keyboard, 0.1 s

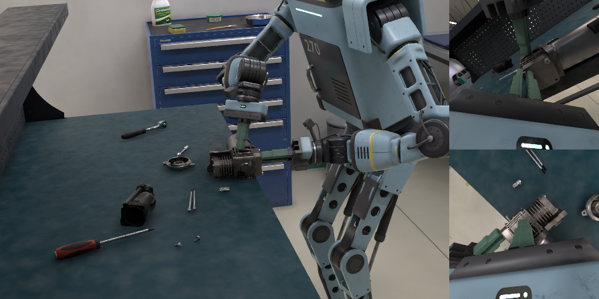R 12 607 1688, -20 90 -39, -90 -2 43, 0. L 79 637 1670, -100 0 -9, -6 72 70, 9. Base. Camera 697, -2 34 94, 100 5 0

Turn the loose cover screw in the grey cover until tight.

R> w1 L> i7 j1 z15
